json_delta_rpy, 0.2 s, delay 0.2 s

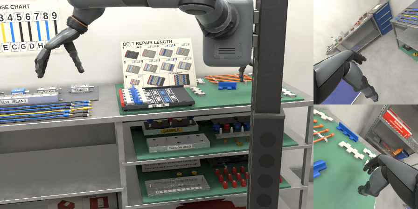R -64 -506 98, 11 1 -99, -93 -34 -10, 49, tips 16 14 123, 27 79 125, 6 80 124, -16 80 121. L 542 404 351, 0 0 -100, -92 -39 0, 96, tips 17 13 122, 29 -106 123, 6 -107 125, -18 -107 121. Base. Camera 38 1457 598, 19 -93 -31, -98 -18 -3

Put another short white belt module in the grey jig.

{"right": {"position": {"x": -46.5, "y": -6.3, "z": -2.2}, "rotation": {"roll": 0.0, "pitch": 2.0, "yaw": 0.0}}}
